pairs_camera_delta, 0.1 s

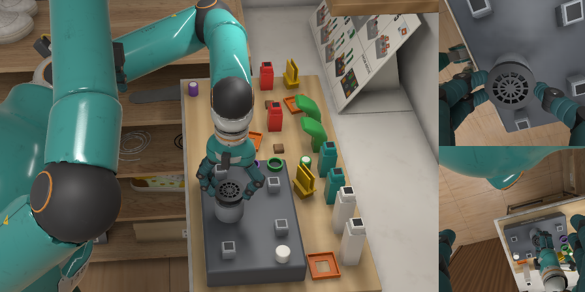R -179 -50 939, 0 71 71, 14 -70 70, 126, tips 0 -75 146, 12 74 147, -12 74 147. L 21 84 1175, 0 70 71, 96 20 -20, 48, tips 0 33 145, 12 -33 147, -12 -32 146. Base. Camera 1030, 0 -71 -71

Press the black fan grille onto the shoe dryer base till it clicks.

R: position x=+0 y=+0 z=+0 | L: position x=+0 y=+3 z=+3 rotation rx=+0.0 ry=+0.0 rz=+0.0 grip=-15 thumb thumb_x=+0 thumb_y=-26 thumb_z=-9 index index_x=+0 index_y=+23 index_z=-6 middle middle_x=+0 middle_y=+21 middle_z=-5
